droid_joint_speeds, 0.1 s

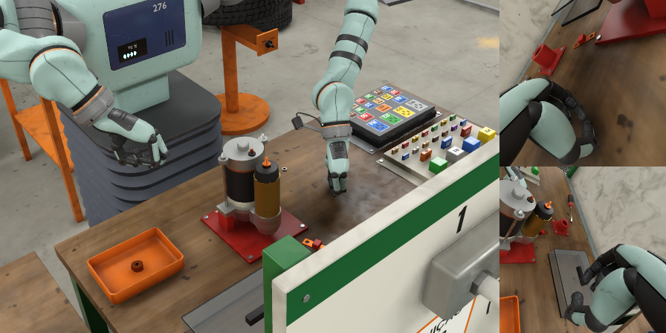R joints 128 88 -121 123 113 -41 23, 446 -219 252, 1 0 -100, 76 65 1, 6, tips 14 26 91, 15 53 92, 5 36 62. L joints 78 66 -103 111 42 -35 78, 473 196 1, 0 0 -100, -87 50 0, 1, tips 15 -28 91, 16 -47 92, 5 -37 58. Torso joints 278. Base. Camera 1133 -520 795, -64 48 -60, 62 79 -3

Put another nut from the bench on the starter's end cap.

[0.00, 0.00, 0.00, 0.00, 0.00, 0.00, 0.00, 0.93, 0.000, 0.000, 0.000, 0.000, 0.000, 0.000, 0.000, 0.000, 0.000, 0.00, 0.00, 0.00, 0.00, 0.00, 0.00, 0.00, 1.00, 0.000, 0.000, 0.000, 0.000, 0.000, 0.000, 0.000, 0.000, 0.000, 0.000, 0.000, 0.000, 0.00]
